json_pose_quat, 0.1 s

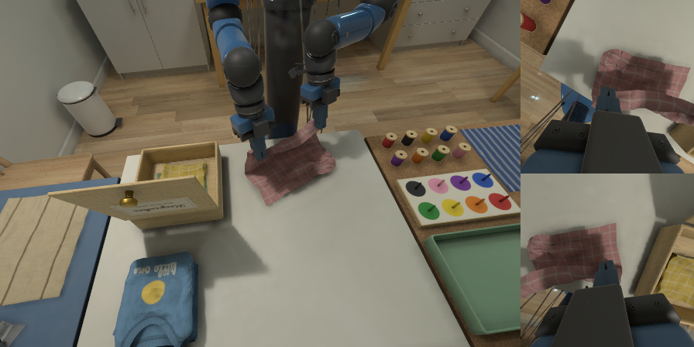R 414 -172 124, 21 9 -97, 42 -91 0, 2. L 328 15 123, 21 10 -97, 42 -91 0, 2. Base. Camera 826 -203 609, -58 4 -81, 13 99 -4
{"right": {"position": [0.414, -0.172, 0.124], "rotation": [0.023, -0.970, -0.214, -0.113], "gripper": 0.002}, "left": {"position": [0.328, 0.015, 0.123], "rotation": [0.026, -0.970, -0.212, -0.116], "gripper": 0.002}, "base": [0.000, 0.000, 0.000]}

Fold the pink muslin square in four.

{"right": {"position": [0.416, -0.171, 0.123], "rotation": [0.021, -0.970, -0.214, -0.112], "gripper": 0.005}, "left": {"position": [0.329, 0.015, 0.122], "rotation": [0.026, -0.970, -0.212, -0.114], "gripper": 0.003}}
